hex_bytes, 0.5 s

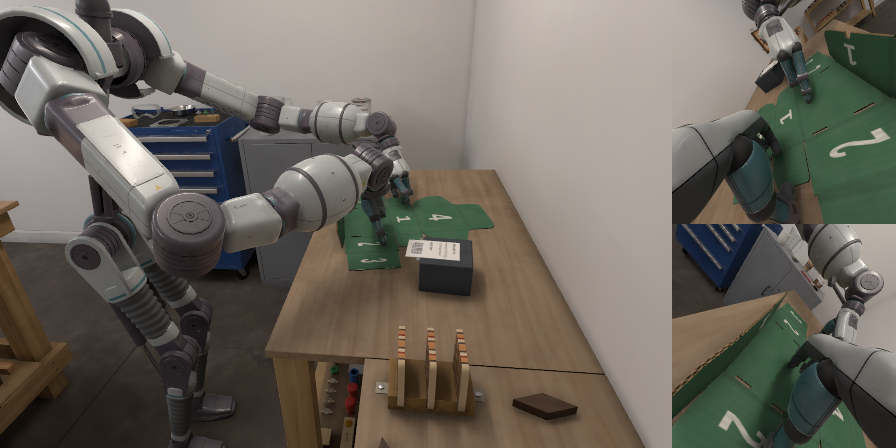R 93 541 1040, 24 97 1, 0 -1 100, 88, tips 22 -17 150, 21 128 153, 9 54 93. L 179 552 1241, 18 98 -5, -24 10 97, 33, tips 23 -21 137, 24 -94 138, 9 -55 93. Base. Camera 559, -3 45 89, 100 6 0

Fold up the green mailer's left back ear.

80080080080080080063780080080080280180C8008008007FC6E263A80680C829C4C8087F07F5800800800800800800800800800
